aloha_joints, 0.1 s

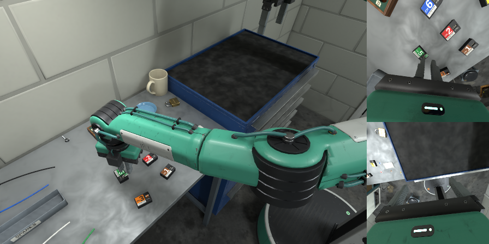R joints 101 1 -76 75 -83 106 -103, 568 108 1242, 0 0 -100, 0 -100 0, 110. L joints 87 62 -102 50 98 -77 -71, 627 700 963, 0 1 -100, -85 -53 -1, 16. Torso joints 708. Camera 260 849 1545, 47 -51 -72, -72 -70 3
[1.517, 1.087, -1.787, 0.872, 1.718, -1.344, -1.241, 0.15, 1.760, 0.013, -1.327, 1.313, -1.447, 1.853, -1.802, 1.00, 0.708]

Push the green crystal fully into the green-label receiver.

[1.521, 1.080, -1.802, 0.864, 1.731, -1.333, -1.554, 0.15, 1.761, 0.013, -1.327, 1.312, -1.447, 1.853, -1.802, 1.00, 0.707]
